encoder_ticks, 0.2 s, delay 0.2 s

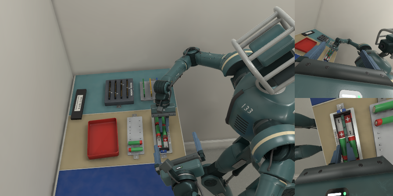R joints 56 54 -64 116 -96 76 -34, 399 -144 885, 0 40 -91, 100 0 0, 17. L joints 48 50 1 101 -44 85 -15, 397 235 1263, 3 -100 -7, -95 -5 32, 110. Torso joints 381. Base. Camera 479 796 1996, -1 -72 -69, -100 6 -5
2682,2660,1317,3368,958,2910,1658,17,2595,2613,2062,3194,1543,3015,1880,110,381,0,0,2048

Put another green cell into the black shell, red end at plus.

2701,2665,1314,3373,974,2910,1677,32,2590,2613,2065,3196,1543,3015,1878,110,383,0,0,2048
